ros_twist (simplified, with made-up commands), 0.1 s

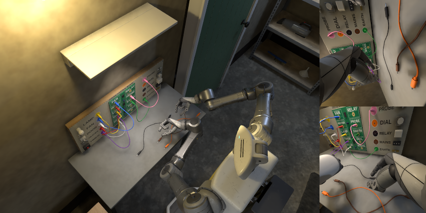R 570 -258 98, -6 64 -77, 100 10 0, 9, tips 16 32 134, 17 69 136, 7 47 80, -11 43 71. L 547 -61 98, 22 83 -51, -97 26 0, 9, tips 16 -33 134, 16 -68 135, 7 -47 80, -11 -43 71. Base. Camera 113 529 1492, 35 -43 -83, -72 -69 6

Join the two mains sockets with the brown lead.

right_twist: {linear: {x: 0.000, y: 0.000, z: 0.000}, angular: {x: 0.00, y: 0.00, z: 0.00}}
right_gripper: {position: 0.009}
right_thumb: {thumb_x: 0.000, thumb_y: 0.000, thumb_z: 0.000}
right_index: {index_x: 0.000, index_y: 0.000, index_z: 0.000}
right_middle: {middle_x: 0.000, middle_y: 0.000, middle_z: 0.000}
right_ring: {ring_x: 0.000, ring_y: 0.000, ring_z: 0.000}
left_twist: {linear: {x: -0.004, y: 0.002, z: -0.140}, angular: {x: 0.00, y: 0.00, z: 0.00}}
left_gripper: {position: 0.009}
left_thumb: {thumb_x: 0.000, thumb_y: 0.000, thumb_z: 0.000}
left_index: {index_x: 0.000, index_y: 0.000, index_z: 0.000}
left_middle: {middle_x: 0.000, middle_y: 0.000, middle_z: 0.000}
left_ring: {ring_x: 0.000, ring_y: 0.000, ring_z: 0.000}
cmd_vel: {linear: {x: 0.000, y: 0.000}, angular: {z: 0.00}}
